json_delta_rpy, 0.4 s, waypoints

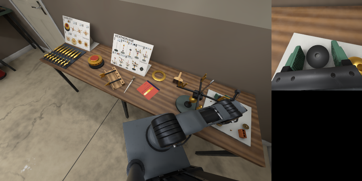R 249 -658 34, 78 -33 -52, -39 -92 0, 66. Base. Camera 7 152 786, 52 -12 -84, -22 -98 0

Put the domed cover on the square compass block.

{"arm": {"position": {"x": 0.0, "y": 0.1, "z": -2.1}, "rotation": {"roll": 0.1, "pitch": 0.2, "yaw": 0.0}, "grip": 0.48}, "base": {"forward": -0.1, "left": 0.0, "turn_left": 0.0}}
